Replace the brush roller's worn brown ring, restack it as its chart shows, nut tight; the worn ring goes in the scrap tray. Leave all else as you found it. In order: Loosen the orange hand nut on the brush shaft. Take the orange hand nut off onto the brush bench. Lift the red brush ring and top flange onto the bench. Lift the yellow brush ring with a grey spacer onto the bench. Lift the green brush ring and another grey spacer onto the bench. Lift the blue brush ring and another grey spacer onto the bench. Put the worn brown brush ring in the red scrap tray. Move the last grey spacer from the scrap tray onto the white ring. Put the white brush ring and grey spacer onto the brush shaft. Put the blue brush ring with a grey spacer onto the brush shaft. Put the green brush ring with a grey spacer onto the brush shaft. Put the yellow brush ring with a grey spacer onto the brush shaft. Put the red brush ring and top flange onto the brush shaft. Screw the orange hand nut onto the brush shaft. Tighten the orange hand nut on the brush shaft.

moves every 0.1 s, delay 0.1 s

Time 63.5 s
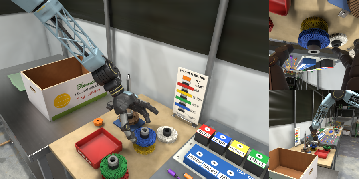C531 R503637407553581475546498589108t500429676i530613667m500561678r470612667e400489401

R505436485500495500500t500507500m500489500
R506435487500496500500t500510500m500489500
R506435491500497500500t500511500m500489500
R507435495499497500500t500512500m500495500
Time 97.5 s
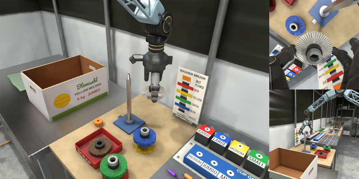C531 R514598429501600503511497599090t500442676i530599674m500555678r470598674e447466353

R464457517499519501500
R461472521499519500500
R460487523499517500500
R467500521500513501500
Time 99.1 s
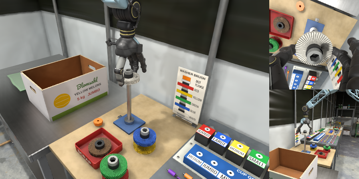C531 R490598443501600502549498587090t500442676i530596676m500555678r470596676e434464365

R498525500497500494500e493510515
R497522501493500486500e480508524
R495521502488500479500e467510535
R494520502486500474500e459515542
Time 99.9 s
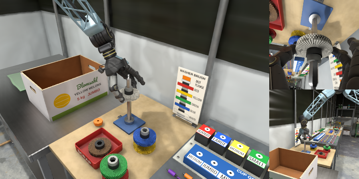C531 R489618444544586476549499587090t500442676i530596676m500556678r470596676e415477389

R500554500
R500557500
R500552500
R500538500t500510500m500483499
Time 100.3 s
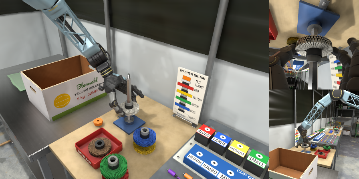C531 R489643444551581472548499587090t500442676i530596676m500556678r470596676e411500401

R500524500t500501500m500500501
R500512499t500499500m500501500
R500504500
Rt500499500m500500499
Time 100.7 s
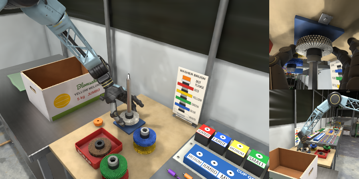C531 R489652444552581473548499588093t500441676i530596676m500558678r470596676e411505403

Rt500499500
Rt500498501m500502500
R497495501t500498501
R492487504
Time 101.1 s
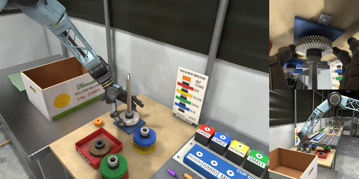C531 R488652444552581473548498588097t500439676i530596676m500559678r470596676e410505403

R484473508t500497500i500508496m500502500r500508496
R475457511t500494499i500517491m500505500r500516490
R472446508t500493499i500517490m500506500r500521487
R473441501i500516489r500519487e483451485
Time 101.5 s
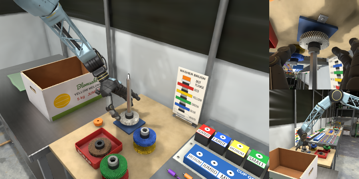C531 R480638448552581474548498588104t500435676i530607670m500562678r470606670e403491401

R478439493i500513490r500513490e486449480
R483438485t500499500i500511492r500507494e487447475
R487440477t500501500e488447471
R491442469i500503497r500504496e489448467
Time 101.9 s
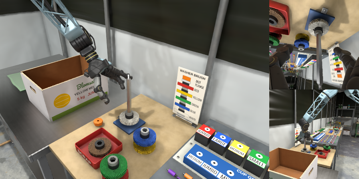C531 R472615445552581474548497588112t500430676i530622660m500565678r470621660e398473394

R496445463499501500500e491450463
R499447458i500503497
R502451454r500503497
R505455450r500503497
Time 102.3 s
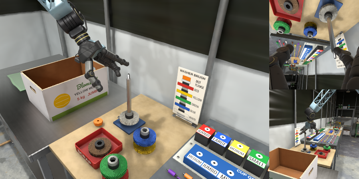C531 R469591430553581474547497588111t500431676i530621660m500566678r470621660e393451378

R507459446i500505496
R509464443
R509470441i500503498r500503497
R508476438
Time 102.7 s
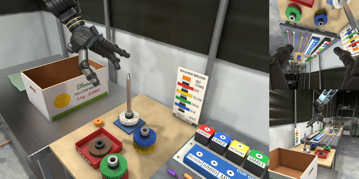C531 R472571405553581474547497588111t500431676i530625657m500566678r470620661e389430353

R506489439r500503497
R502505443r500503497
R497525454r500503497
R493543467r500503497
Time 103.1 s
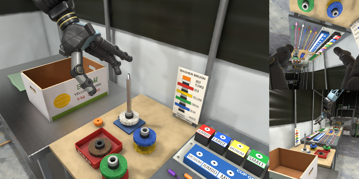C531 R474568382553581474548498588111t500431676i530624658m500566678r470618663e387424342

R490555481r500503497
R490560493e514528545
R491560502r500505496e526533542
R494559508r500506495e535536536
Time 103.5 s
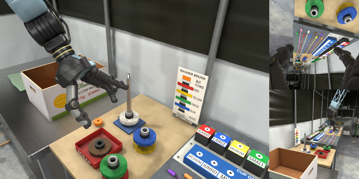C531 R470590372553581473548498588111t500431676i530624658m500566678r470615665e391432355

R498558514e529541538
R503555520r500505496e520544542
R508551527r500505496
R520545534r500505496
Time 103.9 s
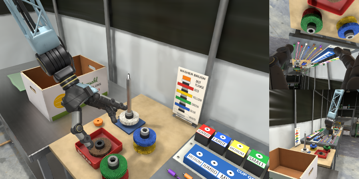C531 R469616378552581472549499587111t500431676i530624658m500566678r470619662e403450373

R531537539r500503497
R539526544
R544516545
R544507542e530524499
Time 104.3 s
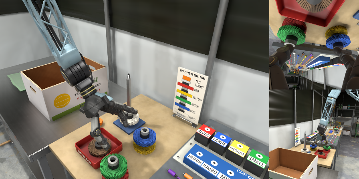C531 R483633397552581472549499587111t500431676i530624658m500566678r470624658e417472384

R540502537e526520497
R529500525e516513498
R516499514e508507499
R507498506
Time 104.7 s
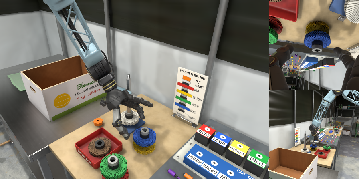C531 R498635410552581472549499587111t500431676i530624658m500566678r470624657e426479383

hold
hold
hold
R504509499
